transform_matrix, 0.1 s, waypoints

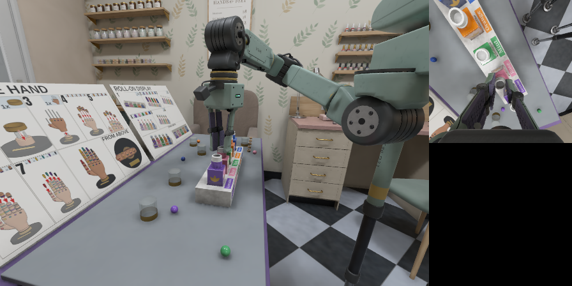R 580 47 124, 0 0 -100, -87 50 0, 20. Base. Camera 497 505 263, 21 -94 -28, -97 -22 1
matrix: -0.498 -0.867 0.001 0.580 -0.867 0.498 0.003 0.047 -0.003 0.001 -1.000 0.124; gripper: 0.020
base: 0.000 0.000 0.000

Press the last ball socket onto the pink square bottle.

matrix: -0.487 -0.874 -0.001 0.580 -0.874 0.487 0.004 0.047 -0.003 0.003 -1.000 0.124; gripper: 0.032
